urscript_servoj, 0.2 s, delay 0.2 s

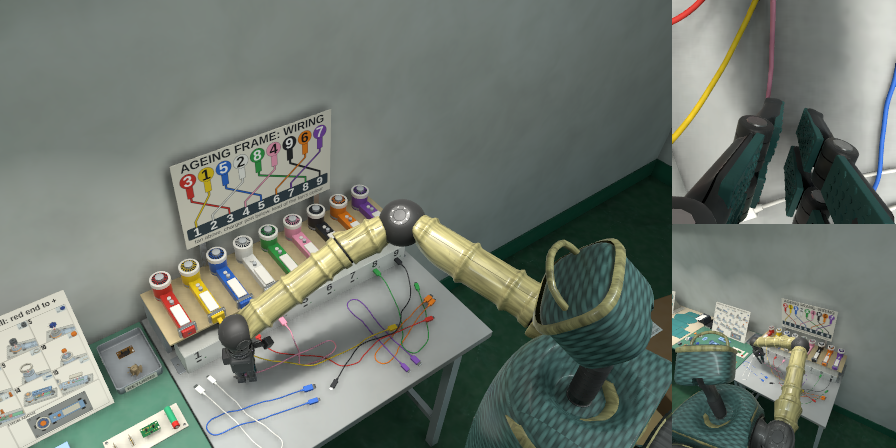R joints 99 0 61 78 98 69 -155, 772 189 47, 9 -12 -99, -76 63 -14, 14. Torso joints 668. Camera -10 711 1464, 49 -54 -68, -73 -68 2
servoj([1.7199, 0.0005, 1.0693, 1.3674, 1.7148, 1.2088, -2.6999])
rq_move(224)
set_torso([0.668])

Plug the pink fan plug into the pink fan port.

servoj([1.7423, -0.0722, 0.9982, 1.3658, 1.6286, 1.2421, -2.6748])
